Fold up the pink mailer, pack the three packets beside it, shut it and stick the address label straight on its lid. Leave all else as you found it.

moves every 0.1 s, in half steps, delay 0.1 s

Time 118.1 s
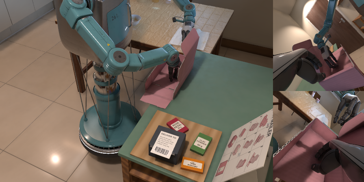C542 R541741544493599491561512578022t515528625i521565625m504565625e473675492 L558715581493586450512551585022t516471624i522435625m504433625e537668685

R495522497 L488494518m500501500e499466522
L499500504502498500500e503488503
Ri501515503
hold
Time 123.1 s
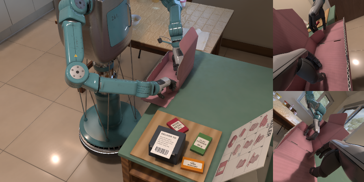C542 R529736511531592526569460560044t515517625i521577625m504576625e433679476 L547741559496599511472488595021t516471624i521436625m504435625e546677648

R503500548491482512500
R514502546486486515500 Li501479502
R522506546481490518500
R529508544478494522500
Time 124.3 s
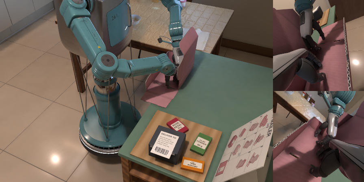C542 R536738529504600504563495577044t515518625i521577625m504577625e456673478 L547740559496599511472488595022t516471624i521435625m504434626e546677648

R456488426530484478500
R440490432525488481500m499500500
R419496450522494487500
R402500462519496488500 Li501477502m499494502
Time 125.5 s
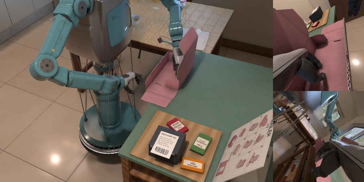C542 R493736524543588518551460576044t515517625i521577625m504577625e405668473 L547740559496599511472488595022t516471624i521435626m504433626e546677648

R547500493
R550498481 Lm500496502
R554498480e542510496 Li501478502
R557500487501498506500 Li501479502
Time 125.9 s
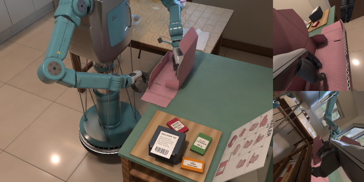C542 R501736523544588518550459576044t515517625i521577625m504577625e411671473 L547741559497599511472488595023t516471624i521433625m504434625e546678648

R559500495503494513500
R560500508506492520500 Li501480502
R557498518504492526500m500499500
R551500527499492531500 Li501480503
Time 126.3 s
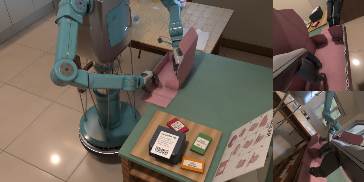C542 R513736523535591522551462577044t515517625i521577625m504576625e424673472 L547740559497599511472488595023t516471624i521433625m504434625e546677648

R543502535492492533500 Li501481503m499496502
R533506541482496531500m500501501
R524512547475500527500 Li500481502
R512514552472500522500m500501500e578480517 Lm500497501
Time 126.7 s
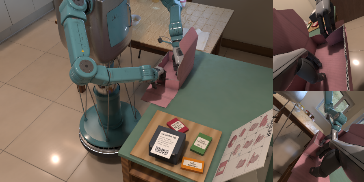C542 R521736530513598517553478582043t515517625i521576625m504575625e443671472 L547740558496599511472489595023t516471624i521434626m504434626e546677648

R504516552475500519500i501500500e567488520
R502510533483502510500
R501506513 Lm500498501
hold
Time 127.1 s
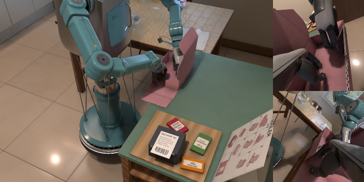C542 R522739539500600500555500584044t515517625i521576625m504576625e457668476 L547740558496599511472489595023t516471624i521434626m504434626e546677648

hold
R493496468514502493500t500498500i500502500m500501500 Lm500498500
R481490432526504484500t500493500i500508500m500507500
R465486412527512480500t500487500i500516500m500512500 Li501481501
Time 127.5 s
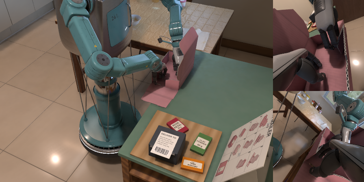C542 R521739538502600503556496583044t515517625i521576625m504577625e454668475 L547740558496599511472489595023t516471624i521434626m504434626e546677648

R453484413525518479500t500486500i500517500m500514500 Lm501499500
R441488426521524480500i500509500 Li501481502m501500500
R434494439518530484500
R432496449518532484500i500498500
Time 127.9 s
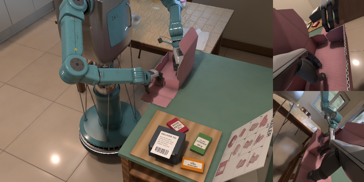C542 R512735521518596520563473573073t515504625i521593626m504590625e430666468 L547741558496599511472489595023t516471624i521434625m504433625e546677648

R434500456516530483500
R443508478511526486500 Lm500501500
R452514503507522489500 Li500482502
R455518516507520489500
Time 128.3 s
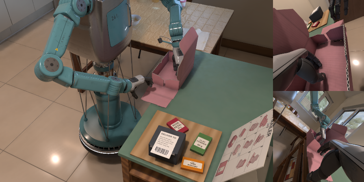C542 R497735514535590525573457553075t515502625i521592626m504592625e404666472 L547741558496599511472489595022t516471624i521434625m505434625e546677648

R455518518507520489500e427526548
R454518520507520489500e424530560 Lm499500500
R457522517507522489500e424538577
R464534512508524485500e426556606 Li501482503
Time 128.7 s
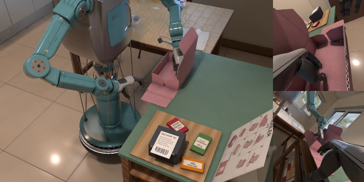C542 R489737517545586523576449541075t515502625i521592626m504592625e392670481 L547741558496599511472489595022t516471624i521434625m504434625e546677648

R473546508507526481500e438570631
R483556504505528481500e460574643
R489560502504528482500e484570644
R494560501505528481500e508564640
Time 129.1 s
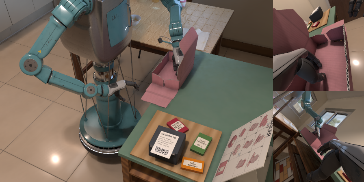C542 R483746519560578518575438524075t515502625i521592626m504592625e379684506 L547740558496599511472489595022t516471624i521435626m504434625e546677648

R500558502505528481500e531558629
R524554495505528481500e560558611
R546546486502524482500e579556582
R558524479502514490500
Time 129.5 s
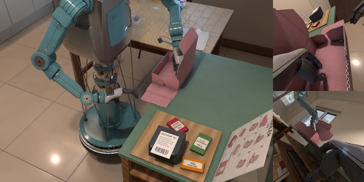C542 R484758518573568506568427507075t515502625i521592626m504592625e385697534 L547740558496599511472489595022t516471624i521434626m504434625e546677648

R560506473500506498500
R557498468
R552488469500498500500
R533462475502494500500 Li501482502
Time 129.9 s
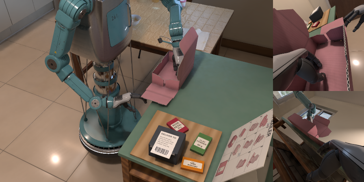C542 R496760513577564502564423502075t515502625i521592626m504592625e397704536 L547740558496599511472489595022t516471624i521435626m504434625e546677648

R510436482500488502500e469484466
R504428491498478508500
R507428496499470512500
R514430501499466514500
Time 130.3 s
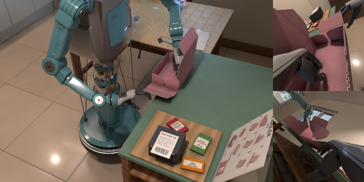C542 R500749509575566508565425508075t515502625i521592626m504591625e394701527 L547740558496599511472489595022t516471624i521434626m504434625e546677648

R517434508497466514500
R518442512497466512500e510450387
R513454513498468510500
R508476508499480506500i500501500
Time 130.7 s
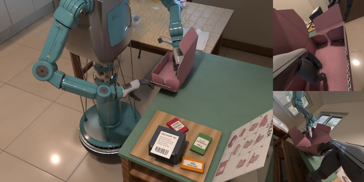C542 R503735511564573524568432527075t515502625i521591626m504592625e392691502 L547740558496599511472489595022t516471624i521435626m504434625e546677648

Li501482502
R502500500
Ri500502499
R504496501500496500500t500503500i500499500m500497500
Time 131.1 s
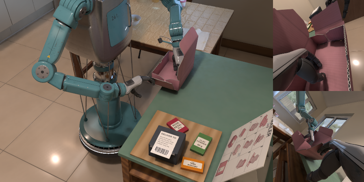C542 R503732513559575529567434533075t515502625i521591626m504592625e394688496 L547740558496599511472489595022t516471624i521435626m504434625e546677648

R510482509497482503500t500508500i500493500m500491500
R519470517496468507500t500511500i500488500m500488500
R526468521494462509500t500511500i500489500m500488500
R532470522494462509500t500509500i500496500m500495500
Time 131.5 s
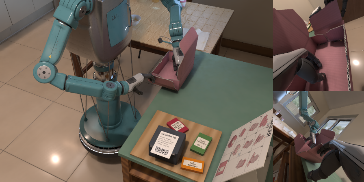C542 R505728515554577535564436542061t515508625i521584626m504584625e398685489 L547740558496599511472489595022t516471624i521434625m504434625e546677648

R546470521494464509500t500503500i500496500m500496500
R559472520492466508500t500503500
R559476518495472505500t500501500
R554480517497478503500t501509499i500493499m500497499 Li500482502
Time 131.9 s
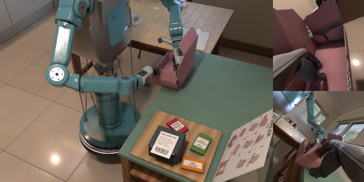C542 R513722520538582543554443562046t515515625i521577626m504576625e415684481 L547740558496599511472489595022t516471624i521435625m504434625e546677648

R547486517500482502500t501515497i500490498m500495499
R542492520500486500500t499500500i500501500m500501500e557504501
R531502524t499495501m500504501e540504505
R522510528500498500500m500506501
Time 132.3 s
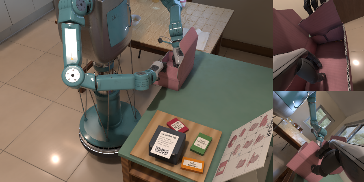C542 R524719525530583547545444570034t515524624i521571625m504573625e432686481 L547741558496599511472489595022t516471624i521435625m504434625e546677648

R518518527m500505501
R515524524m500501500
R512528517i501503501m500499500 Li501483502
R509530512
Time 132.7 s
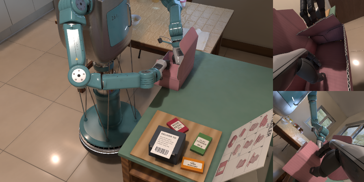C542 R526721530530583547544444570044t515518625i521575625m504578625e434688484 L547740558496599511472489595022t516471624i521434625m504434625e546677648

R508528508i501502500
R507526506498500501500i500501500
R505522503492500506500
R504518501488500507500i500499500
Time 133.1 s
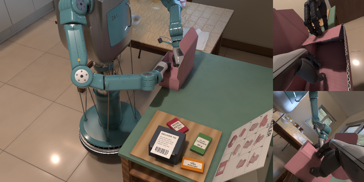C542 R528726533530583547544444570044t515517625i522577626m504577625e436690486 L547741558496599511472489595022t516471624i521434625m504434625e546677648

R502512499490500506500i500499500
hold
Rm500499500 Li501483503
hold
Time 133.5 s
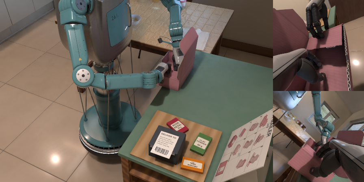C542 R528729533527587542546450573045t515517625i521577626m504577625e437689485 L547741558496599511472489595022t516471624i521434625m504434625e546677648

R504504499498500501500t500504500i500496500m500499500
R507508497490500508500t500506500i500494500m500499500
R511510496480500514500i500497500m499500500
R514512495476500515500t500505500i499500500m500501500
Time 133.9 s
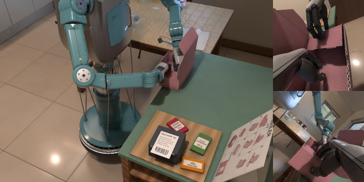C542 R528729533525588540547453575041t515520625i522575626m504577625e438688485 L547740558496599511472489595022t516471624i521435626m504434625e546677648

R512514495476500515500t500505500i499501500m500501500 Li501483502
R509520496478500515500t500505500
R507526497480500514500t500505500
R506528499481500512500t500505499
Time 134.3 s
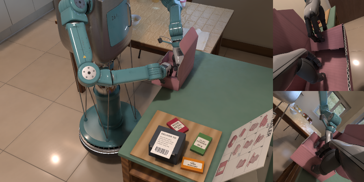C542 R530732532515596524551472581036t515526625i521576626m504578625e444684483 L547740558496599511472489595022t516471624i521434626m504434625e546677648

R504528501481498512500t500505499
R504528501481498512500t500504500
R504524501481498512500 Li501484502
R500514498483498512500t500502500
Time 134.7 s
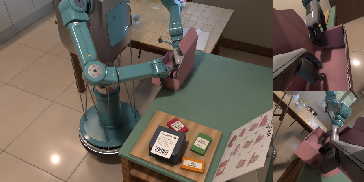C542 R530738532506599509552489585031t515532624i521577626m504578625e451683484 L547740558496599511472489595022t516471624i521435626m504434625e546677648

R497506493485496511500t500504500
R499500496493498504500
R499496496502500499500t500503500
R499492496507500497500t500503500
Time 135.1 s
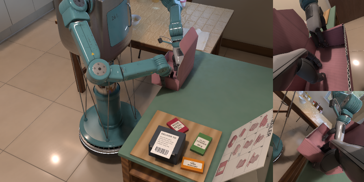C542 R530739531501600500551499586028t515535624i521577626m504578625e453682484 L547740558496599511472489595022t516471624i521435625m504434625e546677648

R501490496507500497500t500504500
R501492496507500497500
R501494496505500495500t500504500
R501492496505500495500t500505498i500494499m500498500e492494490
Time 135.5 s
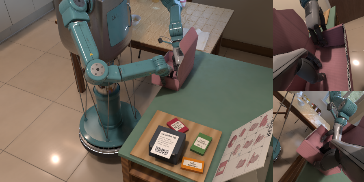C542 R529737530503600505551494586025t515538625i521577626m504578625e452682483 L547740558496599511472489595022t516471624i521435625m504434625e546677648

R501492496507500497500t502515493i500486497m500494498
Rt503525488i500479495m500490498
Rt503525487i500480495m500491498
R502498500 Li500483502
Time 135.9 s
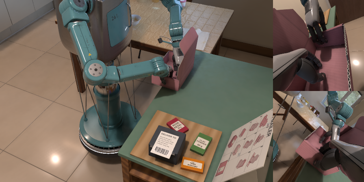C542 R529736530505599509551490586016t516542623i521573625m504574624e450681482 L547740558496599511472489595022t516471624i521435625m504434625e546677648

Rt503524488i499482495m500493498
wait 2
R502496500502498499500
R502494500505500495500
R502492499507500496500
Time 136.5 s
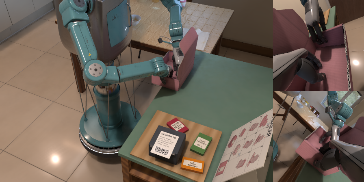C542 R529735530505599509550489586015t515542623i521572625m504573624e450682482 L547741558496599511472489595022t516472624i521435625m504434625e546677648

R502490499507500496500
R502488499507500496500 Lm501500500
R502488500509500496500
R500488500509500496500
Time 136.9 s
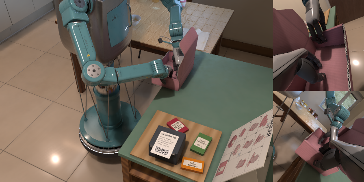C542 R529735530509599514550484585014t515542623i521570625m504572624e448682482 L547741558496599511472489595022t516472624i521435625m504434625e546677648

R500492500507500496500t503526488 Li501483502
hold
Li502484503
Lm499500500
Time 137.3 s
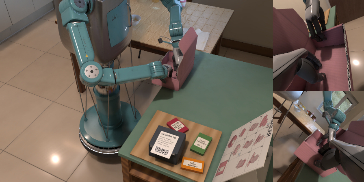C542 R529733530511598519550478584012t515543623i521569624m504570624e446683482 L548741558496599511472489595022t516472624i521434625m505434625e546677648

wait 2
Li501484502
R503498503t503520491i500489497
R505500505497498503500t501507498i500496500m500499500
R506504510492498506500t500499500i500501500m500501500
R507512512488500507500t500499500i500502500m500502500 Li501485502
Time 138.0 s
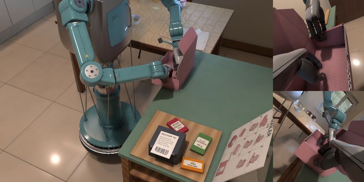C542 R529733530511598518550479584013t515542624i521569625m504570624e447682482 L548740558496599511472489595022t516471624i521434626m504435625e546677648

R507520512486500507500t500500499i500503500m500503500
R506526510486500509500t500501499i500503500m500503500
R504530509485500511500t500498498i500505500m500505500
R504530509486500509500t501491499i500506500m500507501
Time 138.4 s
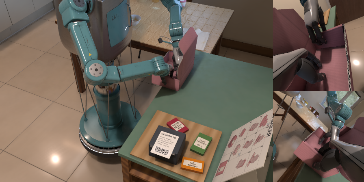C542 R530735532506599509550490586024t514534625i521573625m504573624e451682483 L548740558496599511472489595022t516472624i521434626m504435625e546677648

R504528507488500509500t501489498i500506500m500507501
R503518503492500506500t502490499m500506502
Rt501498500m500496501
Rt500498501m500493501
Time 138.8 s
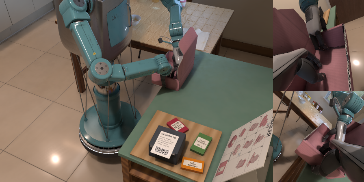C542 R531740533500600501551499586042t515523623i521580625m504581625e456682485 L548740558496599510472489595022t516472624i521434626m504435625e546677648

R500504498t500506500i500496500m500498499 Li501486501
hold
Rt500506499i500495500m500500499
R500502498t500504499
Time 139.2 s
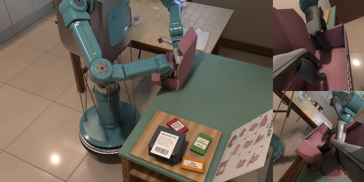C542 R531740533500600500551500586038t515526624i521578625m504579625e456682485 L548741558496599511472489595022t516472624i521434625m504435625e546677648

Ri500496500
R500502498t500504500i500496500m500498500 Li501487503
Rt500505500i500495500 Li501488503m501500501
Rt501506499i500494499m500497500
